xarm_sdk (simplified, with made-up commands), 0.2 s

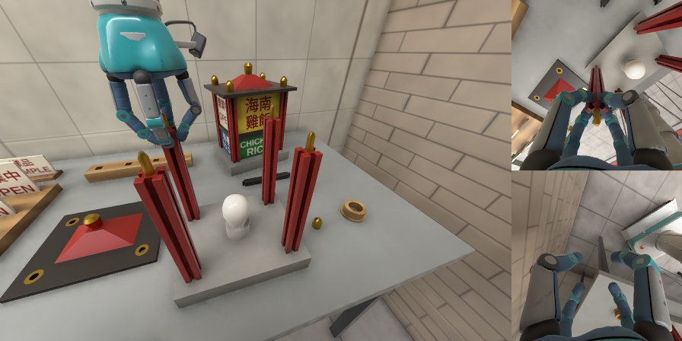R 388 -418 130, 1 0 -100, -19 98 0, 55, tips 0 -34 123, 34 0 123, 0 34 123, -34 0 123. L 350 201 207, -1 -1 -100, 52 -85 0, 15, tips 0 14 122, 14 0 122, 0 -14 122, -14 0 122. Base. Head 15 35. Camera 162 23 306, 79 21 -58, 26 -97 0
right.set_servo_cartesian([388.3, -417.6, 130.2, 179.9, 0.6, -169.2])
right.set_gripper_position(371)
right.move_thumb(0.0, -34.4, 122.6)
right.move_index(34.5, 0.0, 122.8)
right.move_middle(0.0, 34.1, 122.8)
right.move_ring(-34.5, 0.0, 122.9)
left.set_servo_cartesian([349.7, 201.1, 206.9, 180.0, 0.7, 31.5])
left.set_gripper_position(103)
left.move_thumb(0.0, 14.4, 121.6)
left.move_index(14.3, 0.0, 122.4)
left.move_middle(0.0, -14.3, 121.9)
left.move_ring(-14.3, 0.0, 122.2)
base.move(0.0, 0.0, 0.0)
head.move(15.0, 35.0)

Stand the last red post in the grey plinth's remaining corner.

right.set_servo_cartesian([388.2, -417.7, 130.0, 179.9, 0.6, -169.2])
right.set_gripper_position(369)
right.move_index(34.2, 0.0, 122.8)
right.move_middle(0.0, 34.2, 122.8)
right.move_ring(-33.9, 0.0, 122.8)
left.set_servo_cartesian([349.7, 201.0, 207.4, 179.9, 0.7, 31.5])
left.set_gripper_position(119)
left.move_thumb(0.0, 16.3, 121.1)
left.move_index(15.8, 0.0, 121.9)
left.move_middle(0.0, -15.8, 121.4)
left.move_ring(-15.8, 0.0, 121.7)
head.move(14.9, 35.0)
